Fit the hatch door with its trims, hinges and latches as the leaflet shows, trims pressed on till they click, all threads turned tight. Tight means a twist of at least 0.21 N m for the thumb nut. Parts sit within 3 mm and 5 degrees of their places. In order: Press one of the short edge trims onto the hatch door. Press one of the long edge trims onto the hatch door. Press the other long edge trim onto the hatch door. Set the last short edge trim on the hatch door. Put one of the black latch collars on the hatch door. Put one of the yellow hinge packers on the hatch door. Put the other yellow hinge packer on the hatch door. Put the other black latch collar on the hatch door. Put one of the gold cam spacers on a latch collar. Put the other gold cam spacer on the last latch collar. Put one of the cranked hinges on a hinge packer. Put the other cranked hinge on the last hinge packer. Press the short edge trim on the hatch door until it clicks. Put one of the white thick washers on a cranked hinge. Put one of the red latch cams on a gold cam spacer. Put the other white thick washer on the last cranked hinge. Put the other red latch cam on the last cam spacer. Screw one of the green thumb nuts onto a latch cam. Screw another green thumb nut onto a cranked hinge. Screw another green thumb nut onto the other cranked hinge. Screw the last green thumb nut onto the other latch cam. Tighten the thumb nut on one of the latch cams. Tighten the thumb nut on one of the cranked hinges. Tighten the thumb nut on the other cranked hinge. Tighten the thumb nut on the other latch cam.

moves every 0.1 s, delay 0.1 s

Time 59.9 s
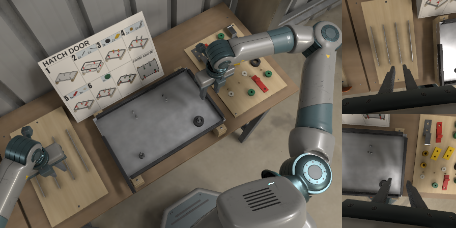C568 R539761380499600499590501544045e623703391 L404762301500600500584500553026e385704219

R533522569501509499500e533513490
R533530568501508499500e526514491
R531533566501508499500
R528535560501507500500
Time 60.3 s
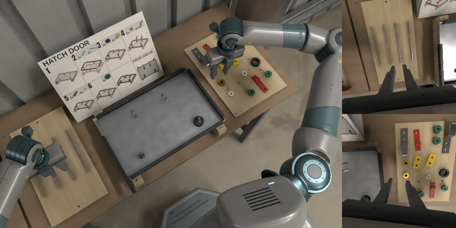C568 R550770404500600499594501535045e634707387 L404762301500600500584500553026e385705219

R525535553502507500500
R520533542502505500500
R515528531502504500500
R509519518
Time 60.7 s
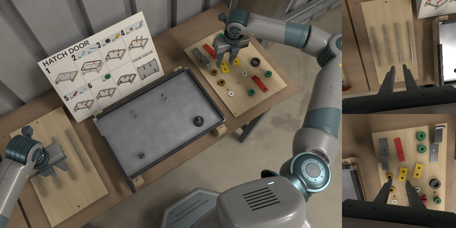C568 R558781420500600499596501528045e636712386 L404762302500600500584500553026e385705219

hold
hold
hold
R500499499
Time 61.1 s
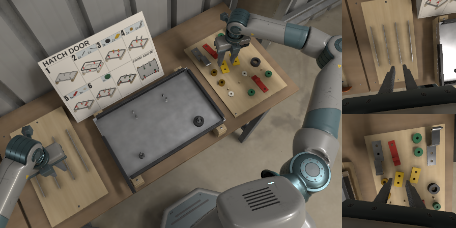C568 R559783422500600500596500527045e637713386 L404762301500600500585500553026e385705219

hold
hold
hold
R499499499
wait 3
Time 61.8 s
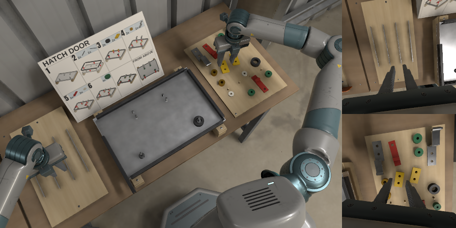C568 R558783422500600500596500527045e636713386 L404762301500600500584500553026e385705219

R501507499
R501515499499500499500
R501520499
R501519499
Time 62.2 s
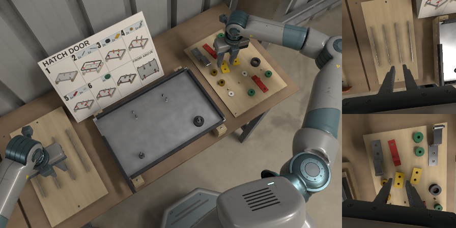C568 R559788422500600499596500527045e635715386 L404762301500600500584500553026e385705219

R501515499
R501511499
hold
hold
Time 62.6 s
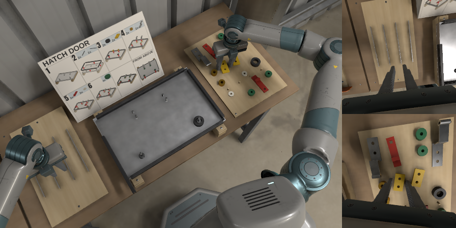C568 R559792422501600499596500527045e635717386 L404762301500600500585500553026e385705219

hold
R500500499500500500460
R500499499500500500460
R500499499500500500469
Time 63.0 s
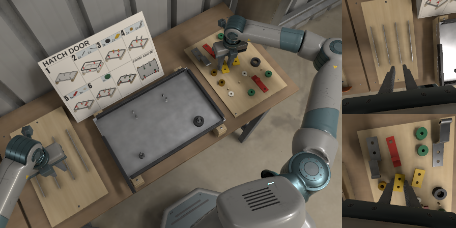C568 R559792422501600499596500527031e635717386 L404762301500600500584500553026e385705219

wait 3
R497485497
R491472493500499500500
R477460484501497500500
R463459475500495500500
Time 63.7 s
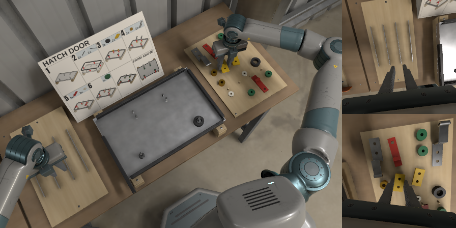C568 R558789421501600499596500528031e635716387 L404762302500600500584500553026e385705219

R450463466500494500500e464485514
R444471462500493500500e455485514
R441479459500492500500
R440484458500492500500
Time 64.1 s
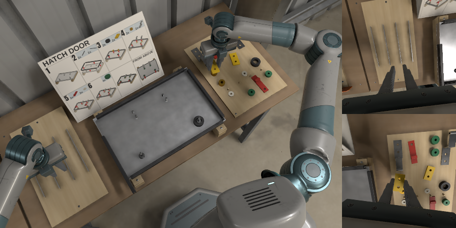C568 R542776412501600500594499534031e624710391 L404762301500600500584500554026e385705219

R438488458500492501500
R438491458500492501500
R439495458499492501500
R441498459499492501500
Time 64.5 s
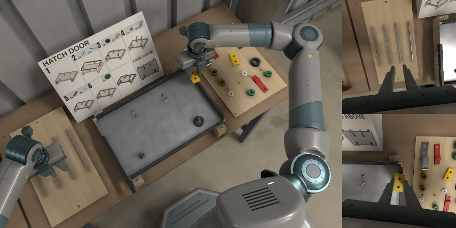C568 R520772397501600501590499543031e605708395 L404762301500600500585500553026e385705219

R446501462500493501500e441499499
R453504467500494501500e450500496 Le499501502
R464506475500495501500
R475507482
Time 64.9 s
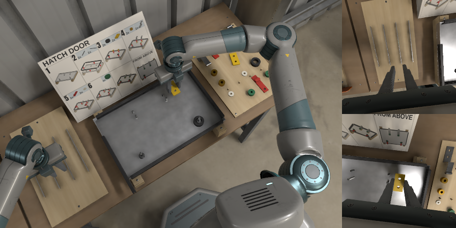C568 R499772383501600500586499551031e582708395 L404762301500600500585500553026e385705219

R487507489500498500500
hold
hold
R501499500500500501500
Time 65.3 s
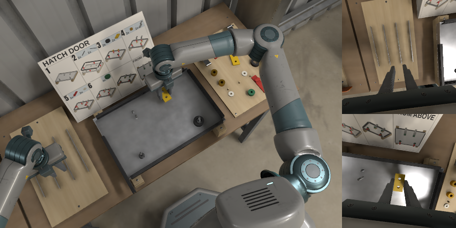C568 R494774380501600500585499553031e577709394 L404762301500600500584500553026e385705219

hold
hold
hold
hold
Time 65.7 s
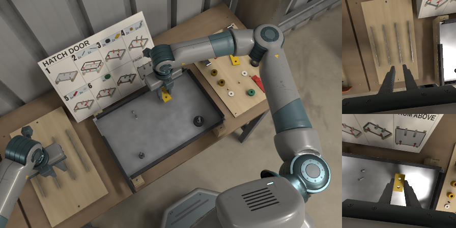C568 R494774380500600500585500553031e578709394 L404762301500600500584500553026e385705219

R502499500
R503499500
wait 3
R501500500500500499500
hold
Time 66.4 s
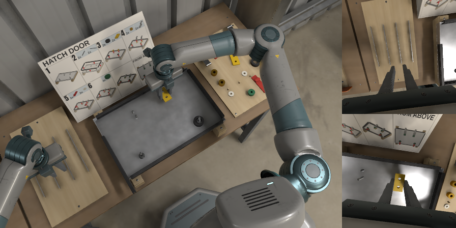C568 R494774380500600500585500553031e578709394 L404762301500600500584500553026e385705219

R501502500
R501503500
R501505500
R501504500
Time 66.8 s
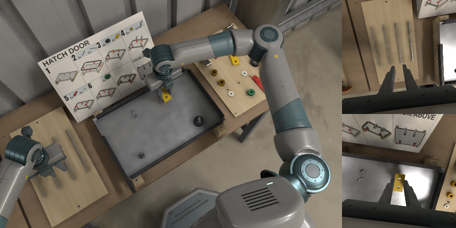C568 R494775380501600500585499553031e577709394 L404762301500600500584500553026e385705219

R502503500
hold
hold
R501499499
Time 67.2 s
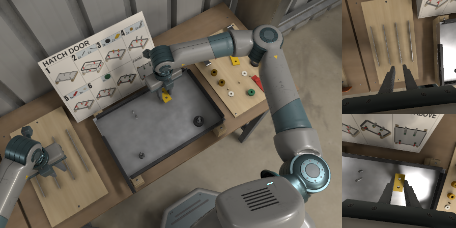C568 R494776380501600500585499553031e578710394 L404762301500600500585500553026e385705219

hold
hold
hold
R502504500499500500500
R502510500
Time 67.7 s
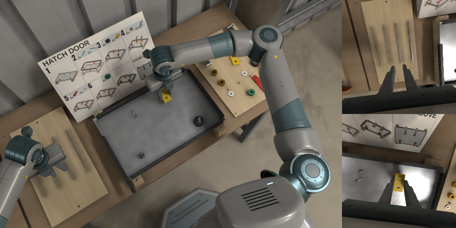C568 R494777380501600500585499553031e577710394 L404762301500600500584500553026e385705219

R502514500
R501514499500499500500
R501511499
R501508499
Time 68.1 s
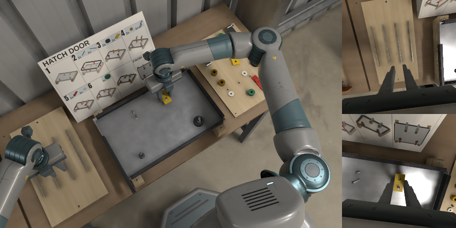C568 R494781380501600499584500554031e578713394 L404762301500600500584500553026e385705219

R501504499500500500500
hold
hold
hold
R502500500500500500512
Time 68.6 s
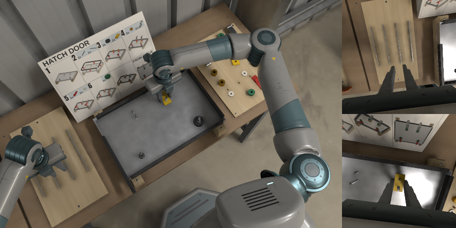C568 R494783380501600499584499554031e577714394 L404762301500600500585500553026e385705219

hold
hold
hold
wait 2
R503483500
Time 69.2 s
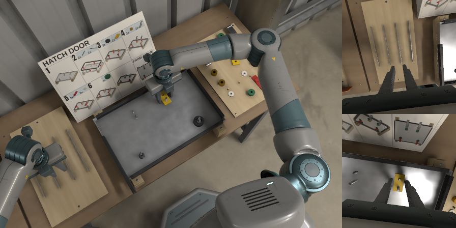C568 R494783380501600499584499554043e577714394 L404762301500600500584500553026e385705219

R506467503500501500500
R518454512500502500500
R533452521500504500500
R549463532500506500500
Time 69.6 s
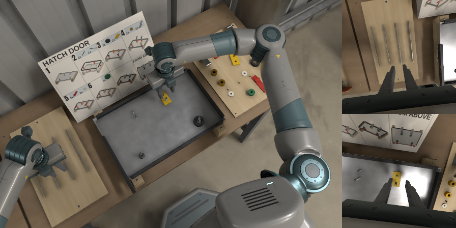C568 R499770383501600499585499552043e583707395 L404762301500600500585500553026e385705219

R560476539500507500503
R565490543500508500500e562497499
R566499544500508500500e562501496
R566506544500508500500e560504493
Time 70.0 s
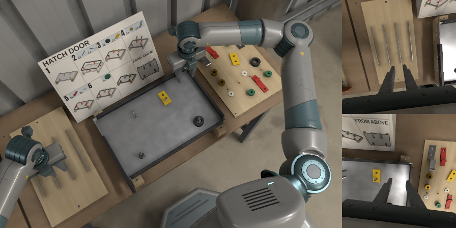C568 R520764398501600499590500544046e604705395 L404762301500600500585500553026e385704219

R566512543500508500500e558507490
R565515543501508500500
R564517542501508500503
R563520542501508500500
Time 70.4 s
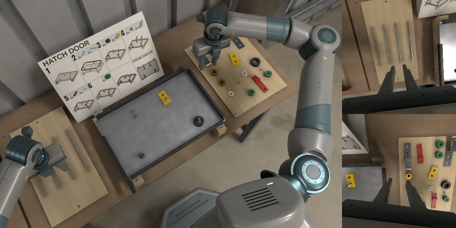C568 R540769411500600499593500536046e620707392 L404762301500600500584500553026e385706219

R563523541501508500500
R559524539501507500500
R553524534501506500500
R542522528501505499500e519506491
